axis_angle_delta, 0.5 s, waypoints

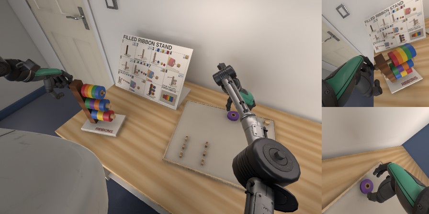R 714 -373 68, 1 -1 -100, 17 -99 2, 57, tips 15 11 125, 24 82 126, 6 83 125, -10 41 66, -22 40 59. L 559 318 208, 0 -18 -98, -100 4 -1, 18, tips 17 -24 106, 17 -70 108, 6 -44 74, -10 -40 66, -22 -39 59. Base. Camera 178 -152 601, 67 17 -72, 20 -98 -4

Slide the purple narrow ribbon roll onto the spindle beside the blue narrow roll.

right position: 0.1 0.4 -4.3; gripper: 5.7; thumb: 0.0 -0.1 0.0; index: 0.0 0.0 0.0; middle: 0.0 0.0 0.0; ring: 0.0 0.0 0.0; little: 0.0 0.0 0.0
left position: 0.0 0.0 0.0; gripper: 1.8; thumb: 0.0 0.0 0.0; index: 0.0 -0.1 0.1; middle: 0.0 0.0 0.0; little: 0.1 0.1 0.0
base: 0.0 0.0 0.0
